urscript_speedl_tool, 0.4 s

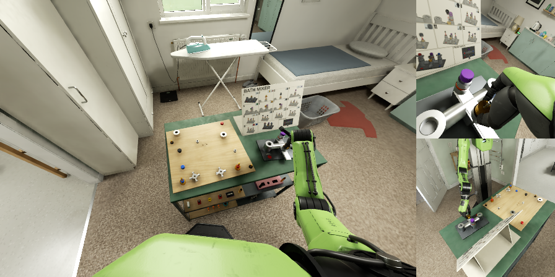R 446 645 442, -7 99 10, 82 0 58, 13, tips 14 28 125, 16 66 126, 7 44 70, -10 42 61. Base. Camera 734, 0 80 60, 100 0 0

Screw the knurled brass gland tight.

speedl(in_tool([0.000, 0.000, 0.000, 0.00, 0.00, 0.00]), a=5)
rq_move(208)
set_thumb([-0.020, -0.009, 0.001])
set_index([0.020, 0.009, 0.001])
set_middle([0.000, 0.000, 0.000])
set_ring([0.000, 0.000, 0.000])
set_base([0.000, 0.000, 0.000])
